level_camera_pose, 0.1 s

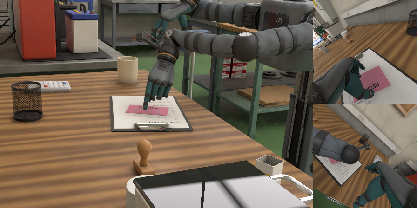R 64 234 1383, 0 100 0, -92 0 -38, 96, tips 15 -12 123, 21 106 124, 4 106 125, -13 107 122, -28 104 102. L -12 389 1186, -26 97 1, 11 2 99, 45, tips 15 -6 124, 15 -88 126, 6 -44 74, -10 -40 66, -22 -40 59. Camera 423, 1 32 95, 100 -4 0
R516558596500600500408500462096t500500500i500500500m500500500r500500500l500500500 L497597547474597501511502599045t500500500i500500500m500500500r500500500l500500500

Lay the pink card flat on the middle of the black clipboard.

L499589546474597501511502599065t500515499i500486499l501501501
